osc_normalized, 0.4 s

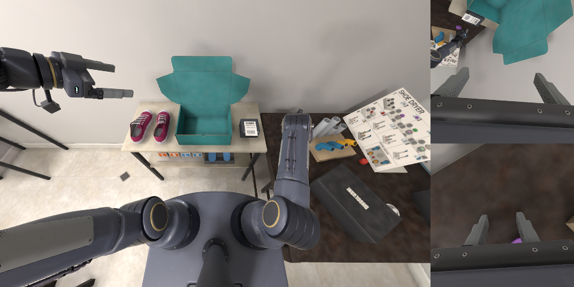R 676 -517 23, 48 -25 -84, -46 -89 0, 47. L 413 281 584, 59 -59 -55, 77 63 15, 110. Base. Head 0 59. Camera 41 0 847, 52 0 -86, 0 -100 0

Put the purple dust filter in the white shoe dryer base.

[-0.256, 0.036, 0.206, -0.006, -0.010, -0.027, -0.31, 0.001, 0.001, 0.000, 0.000, 0.000, 0.000, -1.00, 0.000, 0.000, 0.000, 0.000, 0.000]
